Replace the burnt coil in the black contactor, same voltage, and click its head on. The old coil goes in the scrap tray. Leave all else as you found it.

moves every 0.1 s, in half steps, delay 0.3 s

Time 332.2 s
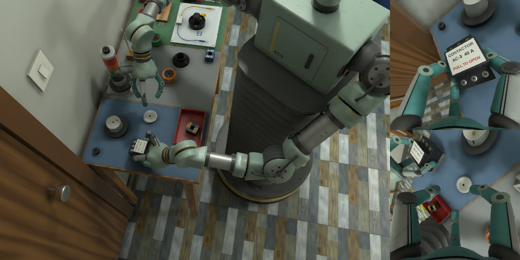C565 R446754403498586450503550586065t500460647i535520647m465521647e471710498 L440772351425563520525500597050t500565648i515491645m486491645e555732330

Lt500515496m488493500
Li505497500
Lt500503499m498499500
hold
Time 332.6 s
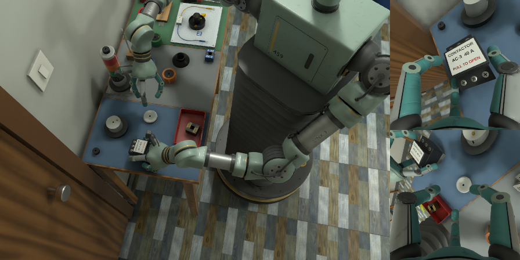C565 R446754403498586450503550586065t500460647i535520647m465521647e471710498 L440772351425563520525500597091t500581647i534480646m466480647e555732330

Lt500499501
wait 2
R504490500 L516478494
R504484502 L528456486
R504470502 L548426478
R504458500 L564406473
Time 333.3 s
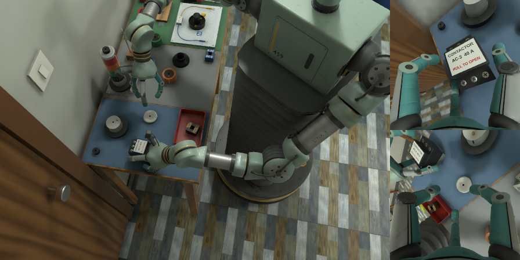C565 R446754403498586450503550586065t500460647i535520647m465521647e471710498 L440772351425563520525500597095t500583646i536479646m464479647e554732331

R504446500 L576396473e547484428
R504442500 L578396475
R502446502 L572406479
R502454502 L562420483
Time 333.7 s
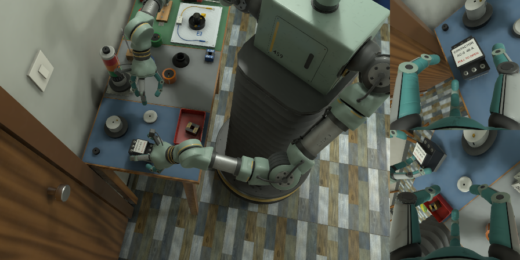C565 R446751403498586450503550586065t500460647i535520647m465521647e471708499 L446763348425563519525500597095t500583647i536479646m464479647e559731323

R502462502 L550436488
R502470500 L538450490
R504480500 L524468494
L514482496
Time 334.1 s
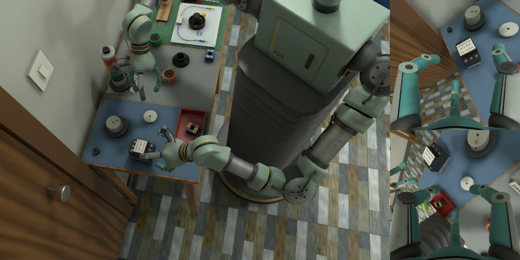C565 R446742403498586450503550586065t500460647i535520647m465521647e468703499 L458747344425563519525500597095t500583647i536479646m464479647e567727311

hold
hold
hold
hold
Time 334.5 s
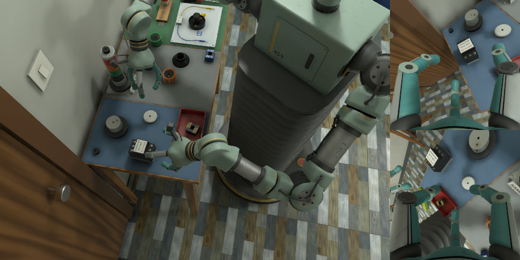C565 R446739403498586450503550586065t500460647i535520647m465521647e467701499 L461742343425563519525500597095t500583647i536479646m464479647e569725308

hold
hold
hold
hold
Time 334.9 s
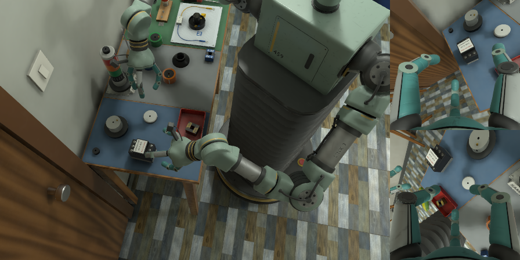C565 R446739403498586450503550586065t500460647i535520647m465521647e467701499 L462742343425563520525500597095t500583647i536479646m464479647e569725308

hold
hold
hold
hold
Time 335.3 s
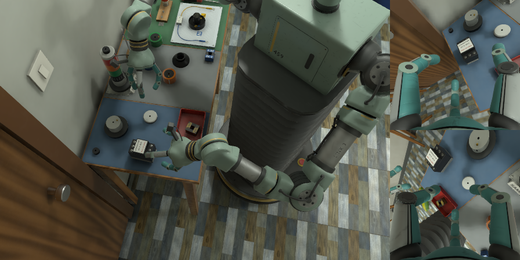C565 R446739403498586450503550586065t500460647i535520647m465521647e467701499 L462742343425563520525500597095t500583647i536479646m464479647e569725308

done
